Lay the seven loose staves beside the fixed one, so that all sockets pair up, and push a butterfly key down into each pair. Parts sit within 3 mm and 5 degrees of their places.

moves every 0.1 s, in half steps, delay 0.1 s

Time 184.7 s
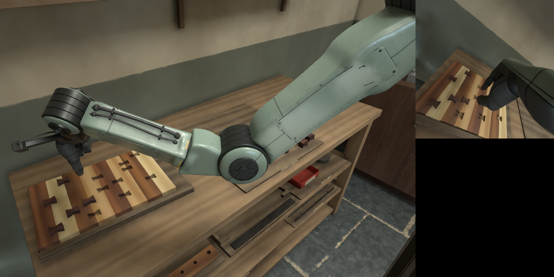C534 R414615386496600506449493585008t520537649i521576650m508552590r487548580e517586360

R586518540502474496500
R599520546504470495500
R606524549505468492500
R608526550505466492500
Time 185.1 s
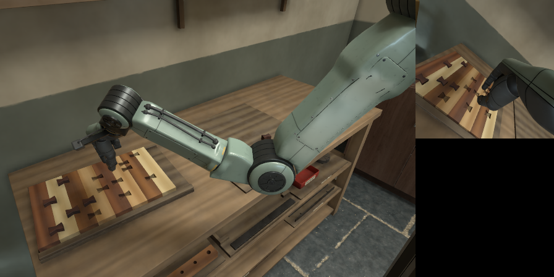C534 R434619396497600508432492573008t520537649i521576650m508552590r487548580e534598364

R608526550504466495500
R610526549504466495500
R610524549506466494500
R608524550506466494500
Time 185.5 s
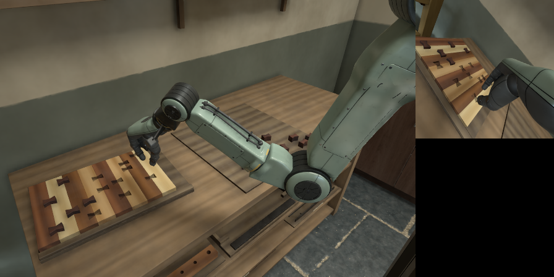C534 R458625407498599511415493551008t520537649i521576650m508552590r487548580e558608368

R607526548506466494500
R604524546507468496500
R598522544507470496500
R594522542507470496500
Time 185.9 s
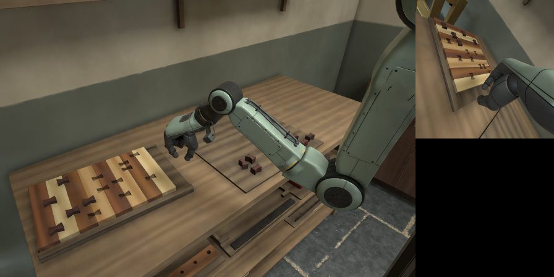C534 R482630417497599516404493528008t520537649i521576650m508552590r487548580e578612365

R592522541505472497500
R589522540505472497500
R588522539507472496500
R586520540507474496500
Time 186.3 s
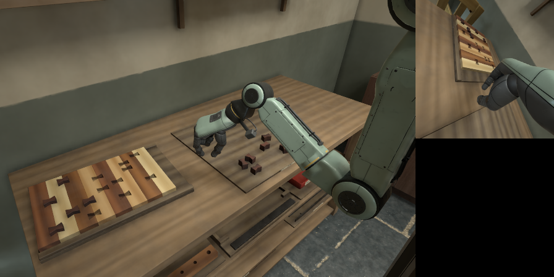C534 R503635427494598519400493505008t520537649i521576650m508552590r487548580e587612359

R585520538505474497500
R585522538505472497500
R586526540505472497500
R583528539505474497500
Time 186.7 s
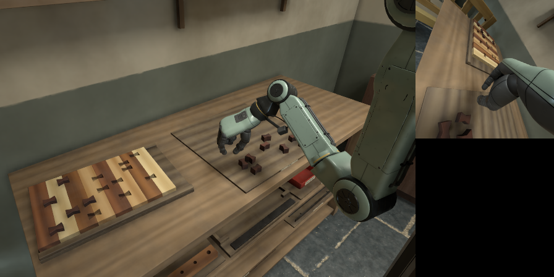C534 R522639435490597522402493484008t520537649i521576650m508552590r487548580e588612357

R556530527503484498500
R524530514501492497500
R508526505
R504520502501498497500
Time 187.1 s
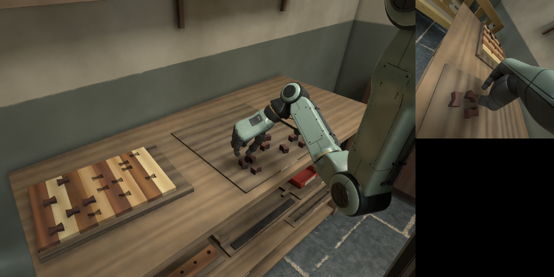C534 R532646440487596523404494472008t520537649i521576650m508552590r487548580e586612359

R504512502
R504506502
R503504501
hold
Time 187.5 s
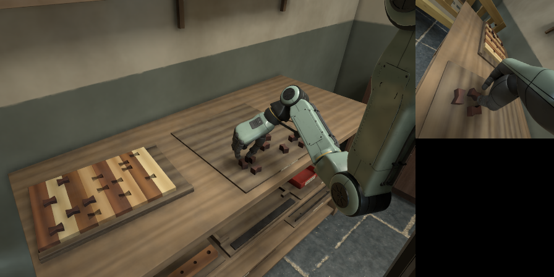C534 R533648441488596523404494472008t520537649i521576650m508552590r487548580e586612359

hold
hold
R501510497
R502522496
R501526497
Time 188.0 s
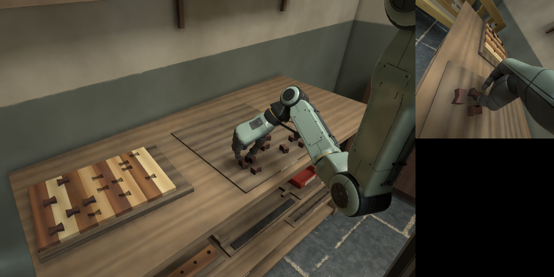C534 R533649440488597523404495472008t520537649i521576650m508552590r487548580e586612359

R500524500502500499500
R500516500
R502510499t500501500i500498500
Rt500505500i501495500
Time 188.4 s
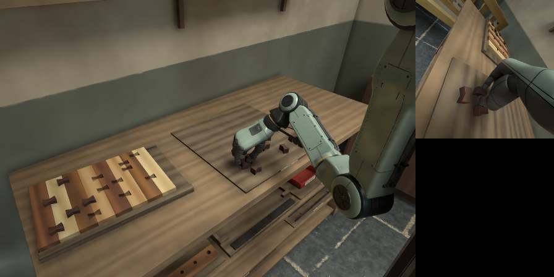C534 R533654440488596524404495472008t520537649i521576650m508552590r487548580e587612357

hold
Ri501495500
Rt500504500i500495500
Rt500501499i500498499
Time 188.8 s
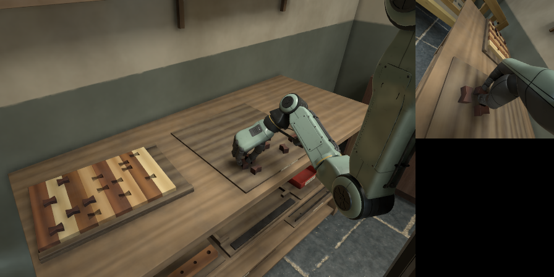C534 R533655440488596524404495472002t520541649i522572650m508552590r487548580e587612357

Rt500505498i500495498m500500497r500500498
Rm500499496r500500496
R498498501t501506499i501494499
R500486500m500500496r500500496
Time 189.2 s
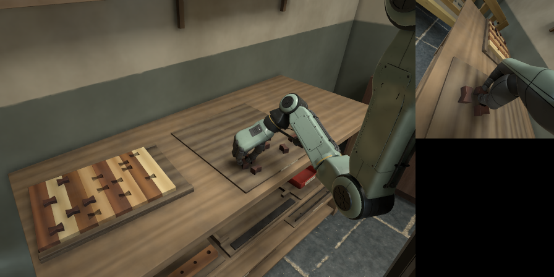C534 R533655440488596524404495472001t520542648i521570650m508552588r487548578e587612357

R500470500m500500496r500500497
R496450498i501494498m500500496r500500497
R489438493500504500500t500506498m500500496r500501497
R460452479500514500500r500501497
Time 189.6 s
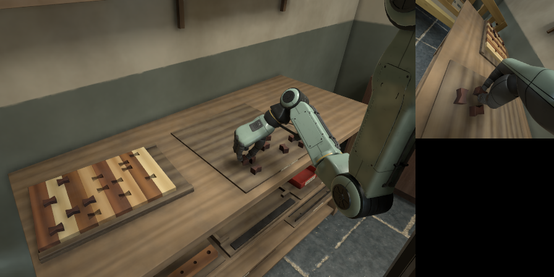C534 R533648440488596524404495472000t520542649i522570650m508552583r487548573e587612358

R430474465498522501500m500501497
R421486456498524501500r499501498
R423494460501524502500
R427500462501524502500m500501498r500501499
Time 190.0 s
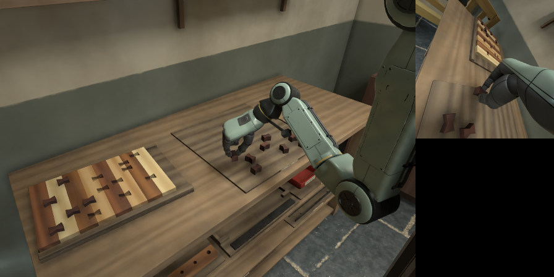C534 R520641433492597525401496486000t519542648i522570650m508553579r487550570e589612354

R427500462501524502500
R426500460499522503500
R426500460499522503500
R426502460501524502500
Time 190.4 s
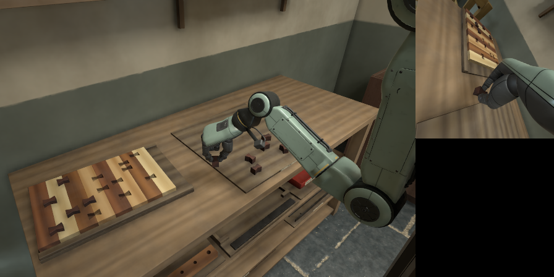C534 R504640425497597526400496505001t519542648i522570650m508554578r487551569e592612354

R423502460501524502500
R423500460499524503500
R419500457499526503500
R413500454501528502500
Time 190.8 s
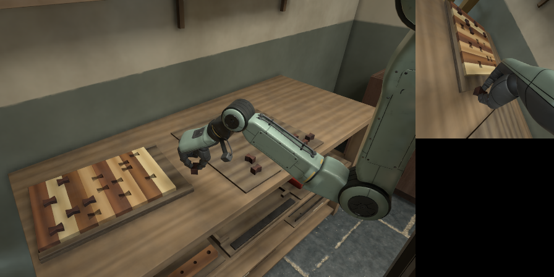C534 R487641416502596526403496524001t519542648i522570650m508554578r487551569e588612359

R407500453500530500500
R400500448498532501500
R392500443499534503500
R390500444501534502500
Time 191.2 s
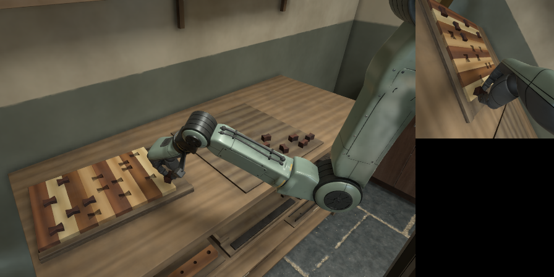C534 R467641405508596525411496546001t519542648i522570650m508554578r487551569e571611364

R394498446500534500500
R405498449498530501500
R415498455499526503500
R421498461501526502500
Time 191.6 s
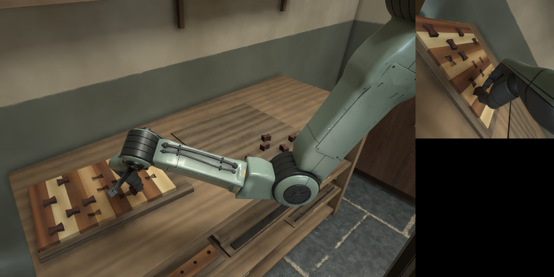C534 R444641393515596523426496567001t519542648i522570650m508554578r487551569e545604361

R431498466500522500500
R441500470498518501500
R446502471498518501500
R449502472499516503500
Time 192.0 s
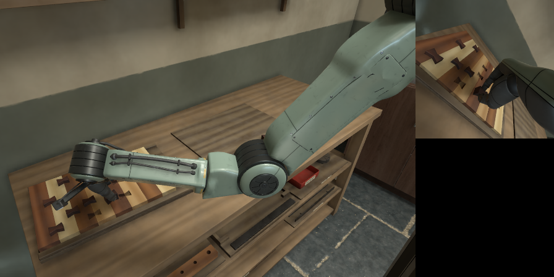C534 R428641385518596520439495579001t519542648i522570650m508554578r487551569e525592357

R463508480501512502500
R478516487500508500500
R484518493498504501500
R488516495498502501500
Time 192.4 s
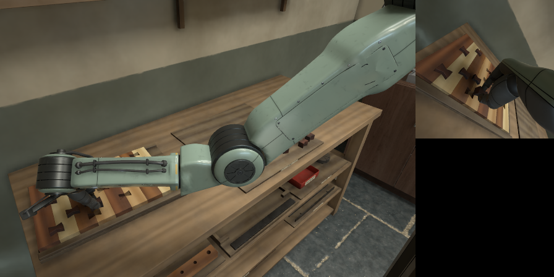C534 R419643380520596518448495585001t519542648i522570650m508554578r487551569e513581354

R492510495
R495506496501502502500
hold
hold
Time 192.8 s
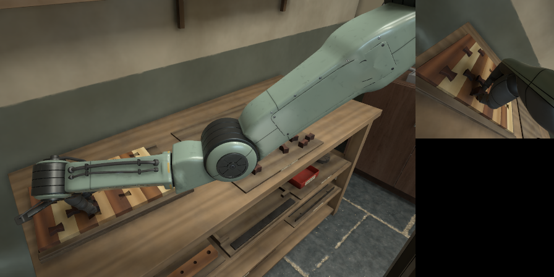C534 R417646379520596518449495586001t519542648i522570650m508554578r487551569e510578353

R501500502
hold
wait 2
R500500500
hold
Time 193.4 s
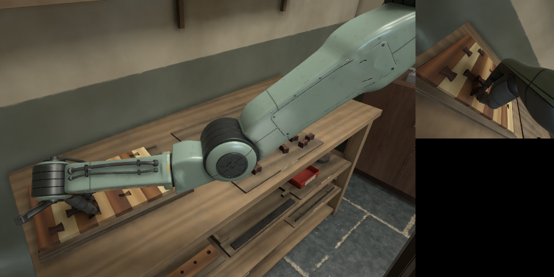C534 R417646379520596518449495586001t519542648i522570650m508554578r487551569e510578353

hold
R500504500
R500510500501498502500
R500510500
R500508500
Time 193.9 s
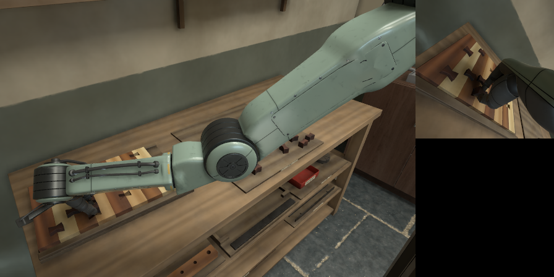C534 R417647379519596518449494586001t519542648i522570650m508554578r487551569e510578353

R500506500
R500506500
R500508500
R500508500
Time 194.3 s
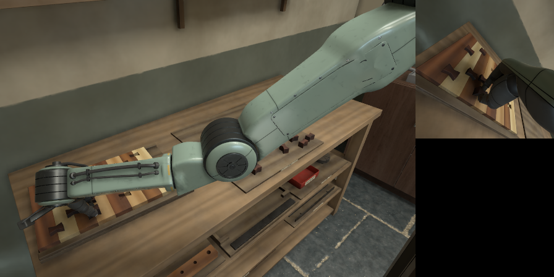C534 R417649379519596518449494586001t519542648i522570650m508554578r487551569e510578353

hold
hold
Rt502506499
hold
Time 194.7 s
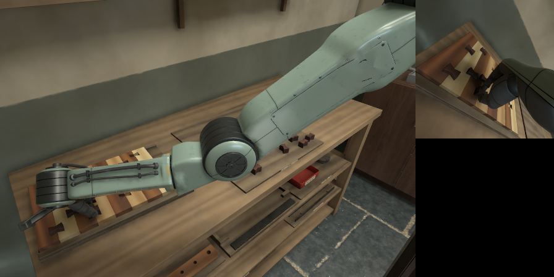C534 R417650379519596518449494586001t519542648i522570650m508554578r487551569e510578353

Rt501504499i500495499
Rt500501499i500498499
Rt499500500i500501500
Rt500499500
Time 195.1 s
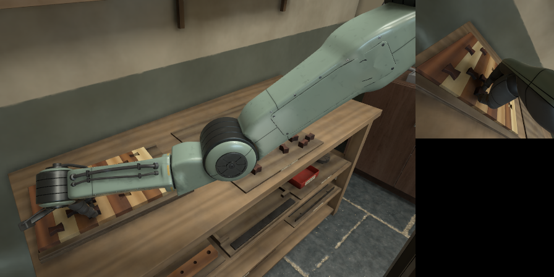C534 R417650379519596518449494586002t520541648i521570650m508554578r487551569e510578353

Ri500501500
Rt500499500i500501500
Rt500497500i500503500
Rt500497500i500504500
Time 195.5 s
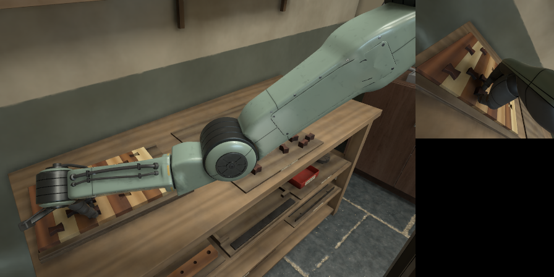C534 R417650379519596518449494586004t519540649i521572650m508554578r487551569e510578353

Rm500500502r500499503
Ri499502500m500501505r500499506
Rm500499508r500499507
Rm499500505r500499506
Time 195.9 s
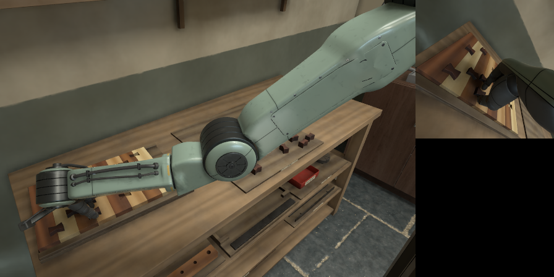C534 R417650379519596518449494586008t519537649i521576650m508554581r487549574e510578353

Rt500499500r500499504
Rm500500503r500499503
Rm500500503
hold
R500492500m500500502
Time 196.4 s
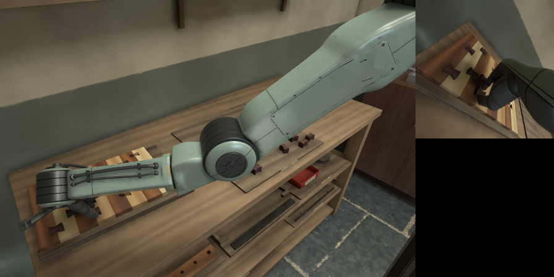C534 R417650379519596518449494586009t519537649i521576650m508553587r487548579e510578353

R502486499
R508486490m500500502
R513492483m500499501
R514498480
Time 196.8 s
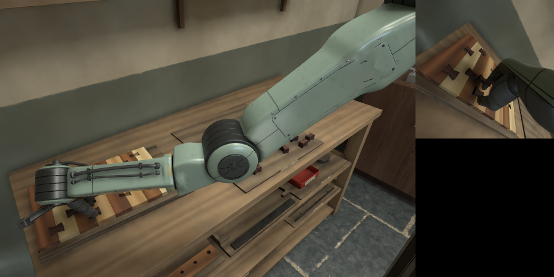C534 R418647378519596518449494586009t519537649i521576650m508553589r487548579e511579353

R515504482
R508508490
R501508497
hold
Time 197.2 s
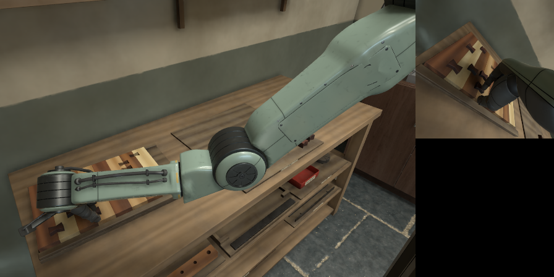C534 R421648375519596518449494586008t519536649i521576650m508552589r487548579e514582351

hold
R500494500
R504484502500500500500
R522470513499506503500
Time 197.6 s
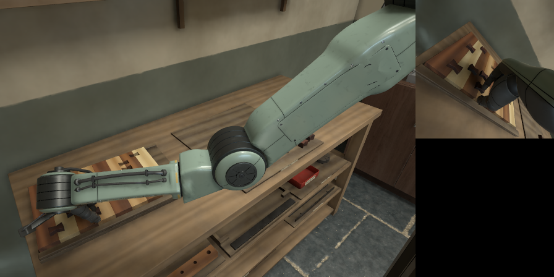C534 R421648374519596518449494586008t519536649i521576650m508552589r487548579e514582351

R544466527499514503500
R570478544498522504500
R590494558496530505500
R603502565497534506500
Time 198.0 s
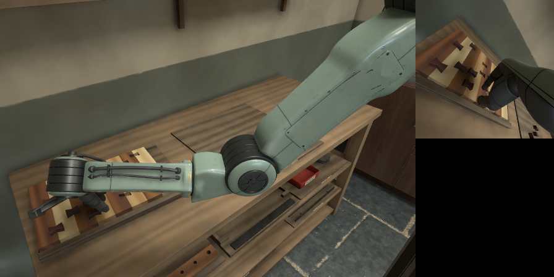C534 R430642380518597516458493590008t519536649i521576650m508552589r487548579e522589354

R607500567498536508500
R611500569499536505500
R611500569499534505500
R611500569500536507500
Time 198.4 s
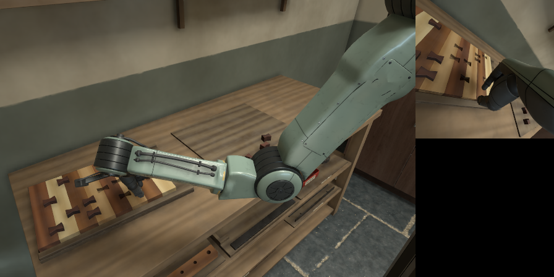C534 R453642394514599509483494598008t519536649i521576650m508552589r487548579e539601360

R611502569501536506500
R611502569501536506500
R610500568501536506500
R610500568502536508500
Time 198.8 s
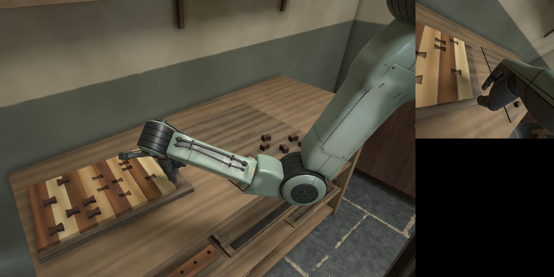C534 R477642409509599505510494599008t519536649i521576650m508552589r487548579e556608365

R611502567504536507500
R613502566503536505500
R612500564503538505500
R611500562506540506500
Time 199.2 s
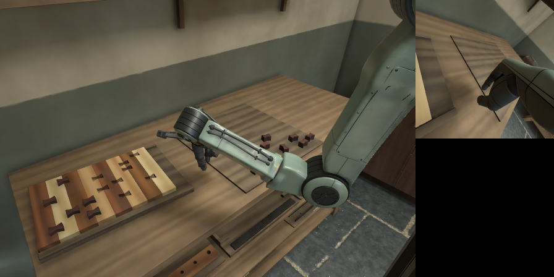C534 R501642424504600504537495593008t519536649i521576650m508552589r487548579e570611366

R613502561506540506500
R614502560505540504500
R614500560506542503500
R613500558508544502500
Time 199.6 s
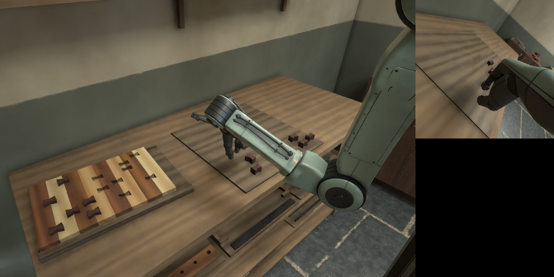C534 R526642438499600506563496578008t519536649i521576650m508552589r487548579e580612364

R614502556505544501500
R614500556505544501500
R615500557507544500500
R614502556507544500500
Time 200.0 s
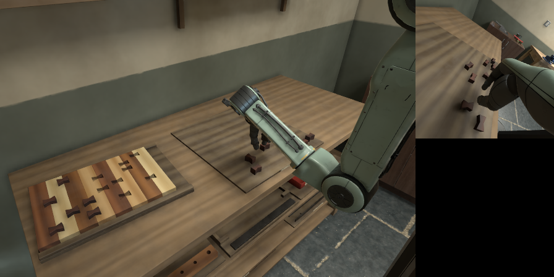C534 R551642450499600509585496553008t519536649i521576650m508552589r487548579e583612364

R609504552507544500500
R578514538506532499500
R536524518503516498500
R516524507502506496500
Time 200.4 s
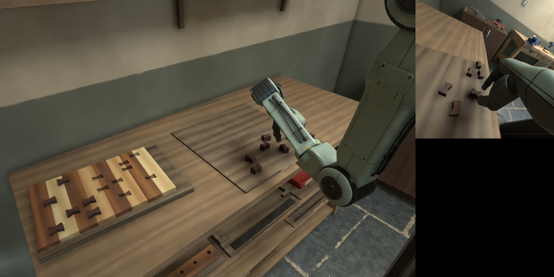C534 R573643461500599513597496526008t519536649i521576650m508552589r487548579e582612368

R509520504502504496500
R506514503
R504508502
hold
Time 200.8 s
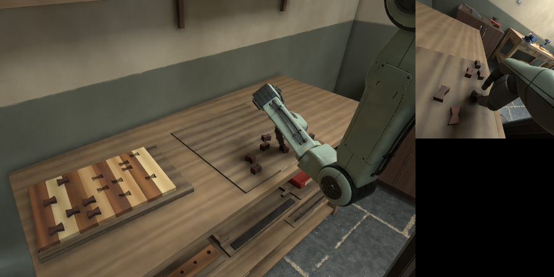C534 R576648462502599514597495522008t519536649i521576650m508552589r487548579e583612367

R500502500
hold
hold
R497512506501504502500
